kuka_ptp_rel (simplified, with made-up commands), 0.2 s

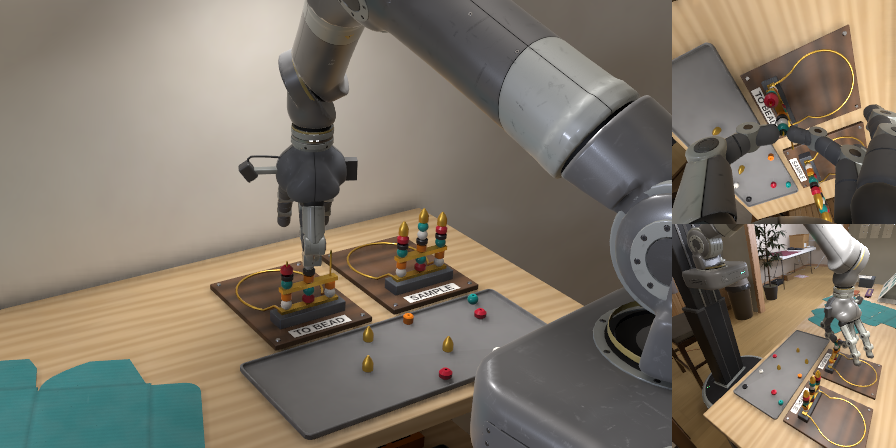R joints -10 59 -33 78 20 59 -14, 718 -124 116, 4 -3 -100, 83 -56 5, 8, tips 0 -18 158, 30 109 169, 0 14 160, -30 108 169. Torso joints 845. Camera -307 724 782, 68 -60 -42, -65 -76 3

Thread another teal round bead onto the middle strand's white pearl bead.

PTP_REL {A1 -0.14, A2 -0.63, A3 -0.19, A4 0.19, A5 -0.44, A6 0.50, A7 -0.03}
GRIP(9.3)
SET_thumb({thumb_x 0.0, thumb_y -3.9, thumb_z 1.3})
SET_index({index_x 0.0, index_y -0.5, index_z -1.0})
SET_middle({middle_x 0.0, middle_y 4.0, middle_z 2.0})
